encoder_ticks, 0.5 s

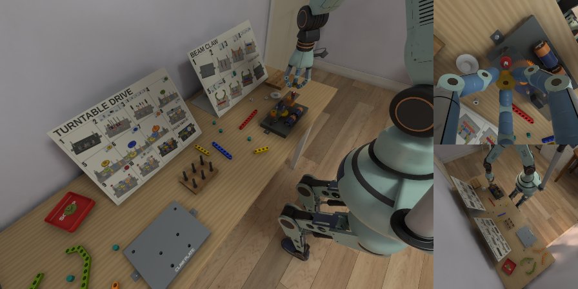R joints 30 16 119 9 36 -144, 337 -205 847, 0 0 -100, -30 95 0, 20, tips 0 -18 146, 16 9 147, -16 9 146. Torso joints 193. Base. Camera 108 572 1355, 44 -48 -76, -79 -62 -6
2388,2235,3403,2149,2452,410,20,0,-18,146,16,9,147,-16,9,146,193,0,0,2048

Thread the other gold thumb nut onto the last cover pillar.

2395,2253,3409,2160,2432,394,5,0,-7,142,2,0,139,-3,2,140,193,0,0,2048
